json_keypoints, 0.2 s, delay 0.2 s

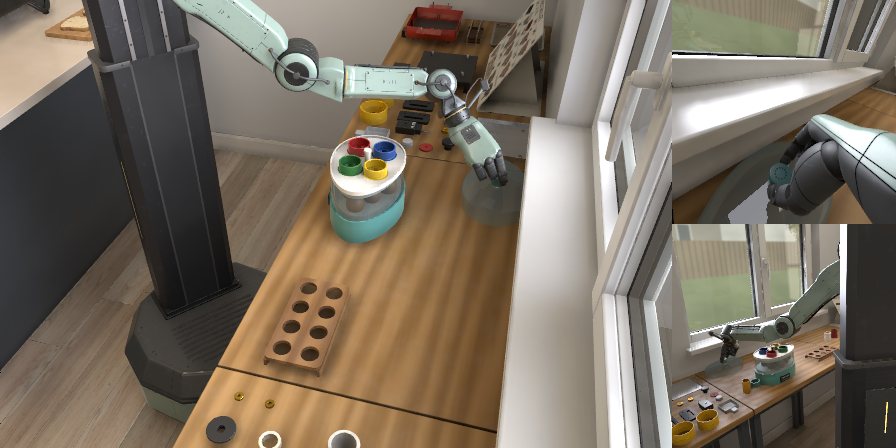R 574 600 77, 16 43 -89, 94 -35 0, 19, tips 20 30 148, 20 81 150, 8 54 76, -13 52 67. Base. Camera 1420 -423 957, -65 42 -63, 55 83 -1
{"arm": {"points": [554.6, 548.9, 183.8, 555.6, 606.9, 76.9, 592.1, 593.5, 77.1], "thumb": [19.7, 29.7, 148.4], "index": [20.4, 81.1, 150.0], "middle": [7.8, 54.4, 75.6], "ring": [-13.4, 51.5, 67.3]}, "base": [0.0, 0.0, 0.000]}

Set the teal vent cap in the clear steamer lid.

{"arm": {"points": [555.1, 549.0, 178.2, 555.1, 607.3, 71.3, 593.7, 593.2, 71.5], "thumb": [19.8, 28.7, 148.4], "index": [20.3, 82.3, 150.0], "middle": [7.9, 53.6, 76.2], "ring": [-13.3, 50.7, 67.9]}, "base": [0.2, 0.0, 0.000]}
